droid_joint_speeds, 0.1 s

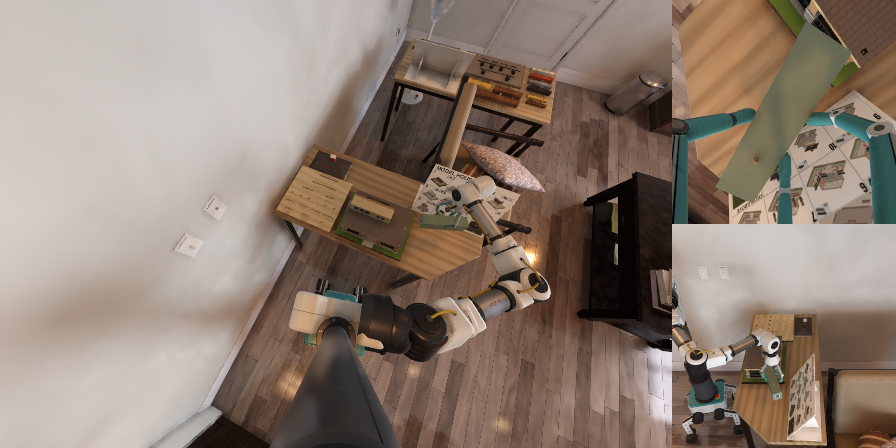R joints 60 63 -69 95 76 -86 24, 558 -443 181, -1 0 -100, 99 12 -1, 62, tips 0 -43 199, 29 18 199, -29 18 199. Torso joints 509. Base. Camera 30 -1 1212, 35 8 -93, 20 -98 -1

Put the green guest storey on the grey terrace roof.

[0.31, -0.40, -0.04, -0.04, 0.12, -0.43, 0.57, 0.73, 0.000, 0.000, 0.000, 0.000, 0.000, 0.000, 0.000, 0.000, 0.000, -0.001, 0.000, 0.000, 0.00]
